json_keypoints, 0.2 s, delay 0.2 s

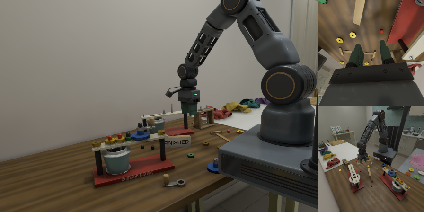R 469 -51 147, 0 0 -100, 98 -20 0, 43. Base. Camera -107 691 365, 71 -68 -19, -70 -71 -6
{"arm": {"points": [468.8, -51.1, 267.1, 438.2, -44.8, 147.0, 500.2, -57.2, 147.2]}, "base": [0.0, 0.0, 0.000]}

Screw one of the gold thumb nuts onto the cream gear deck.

{"arm": {"points": [399.8, -51.1, 201.7, 368.6, -48.6, 81.6, 431.6, -53.2, 81.8]}}
